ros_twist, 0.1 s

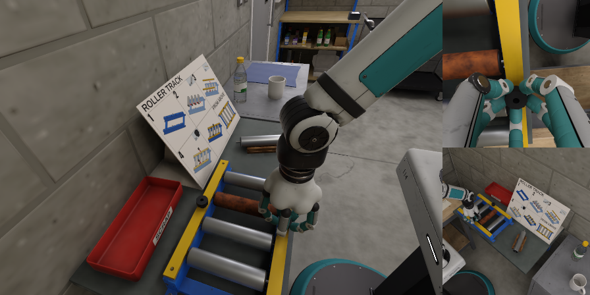R 408 120 83, 0 1 -100, -52 85 1, 24, tips 0 -20 146, 18 -5 146, 12 16 146, -13 16 146, -19 -7 146. Base. Camera 425 426 527, 29 -72 -63, -94 -34 -5

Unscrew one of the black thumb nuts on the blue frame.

twist: {linear: {x: 0.000, y: 0.000, z: 0.000}, angular: {x: 0.01, y: 0.00, z: 1.97}}
gripper: {position: 0.009}
thumb: {thumb_x: 0.000, thumb_y: 0.000, thumb_z: 0.000}
index: {index_x: 0.000, index_y: 0.000, index_z: 0.000}
middle: {middle_x: 0.000, middle_y: 0.000, middle_z: 0.000}
ring: {ring_x: 0.000, ring_y: 0.000, ring_z: 0.000}
little: {little_x: 0.000, little_y: 0.000, little_z: 0.000}
cmd_vel: {linear: {x: 0.000, y: 0.000}, angular: {z: 0.00}}
